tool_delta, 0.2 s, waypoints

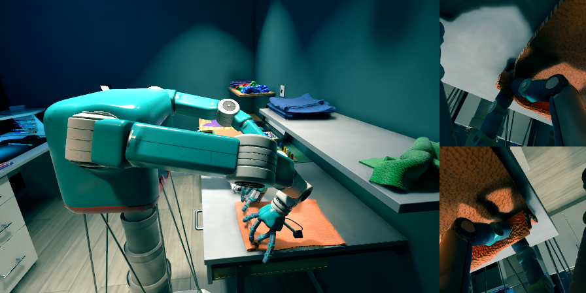R 91 520 588, -57 82 -3, -78 -55 -31, 4, tips 0 -12 120, 80 0 119, 0 5 124, -81 0 119. L 87 520 807, -57 82 -2, 80 55 -23, 1, tips 0 8 120, 80 0 120, 0 -6 124, -80 0 120. Base. Camera 1298, -1 33 94, 100 3 0

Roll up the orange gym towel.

R501497498515504501528t500489503i515500490m500519499r489500493 L500503498486503500531t500516503i511500493m500482499r486500491
